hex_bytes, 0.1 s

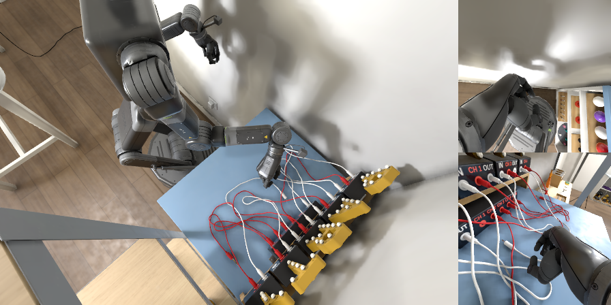R 209 911 217, 29 92 -26, -67 0 -75, 3, tips 17 34 106, 18 60 108, 6 43 74, -10 40 66, -22 39 59. L -38 830 744, 22 77 -60, -32 -53 -79, 8, tips 18 -31 106, 18 -63 108, 7 -44 74, -10 -41 66, -21 -39 60. Base. Camera 940, 3 94 35, 100 -3 0

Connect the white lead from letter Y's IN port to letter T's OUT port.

80280A833800800800F6A800800800800800800800800800800800800800800800800800800800800800EB3800800800800800800800800800800800800800800800800800800
